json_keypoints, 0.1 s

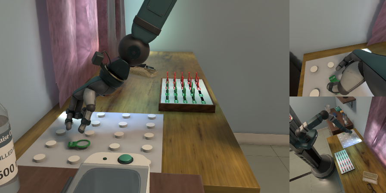R 575 433 64, -9 57 -81, 97 -12 -20, 25, tips 15 19 124, 15 75 125, 7 44 74. Base. Camera 85 833 354, 54 -77 -33, -82 -58 0
{"arm": {"points": [586.3, 364.5, 161.5, 553.3, 436.0, 68.2, 597.2, 430.4, 59.3], "thumb": [15.2, 19.0, 124.3], "index": [15.0, 74.7, 125.2], "middle": [6.6, 43.7, 73.8]}, "base": [0.0, 0.0, 0.000]}

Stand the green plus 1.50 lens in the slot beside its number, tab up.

{"arm": {"points": [586.2, 362.4, 156.3, 553.1, 433.9, 63.0, 597.1, 428.4, 54.1], "thumb": [15.3, 18.8, 124.3], "index": [15.0, 74.8, 125.2], "middle": [6.6, 43.7, 73.9]}}
